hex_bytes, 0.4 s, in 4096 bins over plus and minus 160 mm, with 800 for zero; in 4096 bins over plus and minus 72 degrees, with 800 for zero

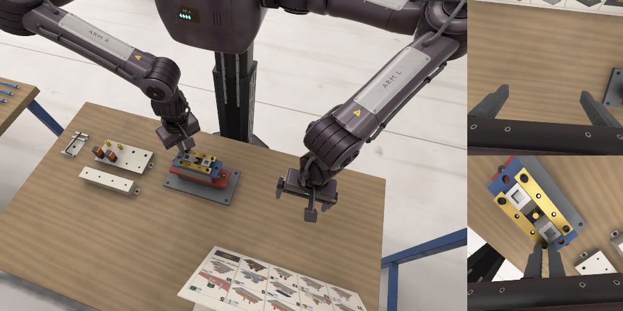R -169 707 429, 0 100 0, -81 0 -59, 9. L 160 684 249, 0 100 0, -95 0 31, 110. Base. Camera 857, -2 87 49, 100 3 0

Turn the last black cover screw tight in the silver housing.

8067E78038007FBA50FFF800800800800800800000800800800
